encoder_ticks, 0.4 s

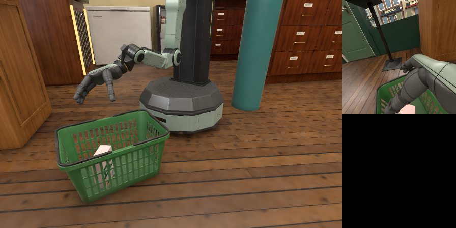R joints -5 3 105 -21 -52 87, 695 25 393, 66 39 -65, 51 -86 0, 115, tips 19 -13 148, 28 126 149, 5 125 150, -16 126 146. Torso joints 153. Camera 1101 649 656, -75 -50 -44, -56 83 0
1989,2078,3237,1807,1456,3036,115,19,-13,148,28,126,149,5,125,150,-16,126,146,153

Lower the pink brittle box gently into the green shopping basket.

1992,2074,3266,1817,1435,3021,115,19,-13,147,27,125,149,5,126,150,-16,126,145,153
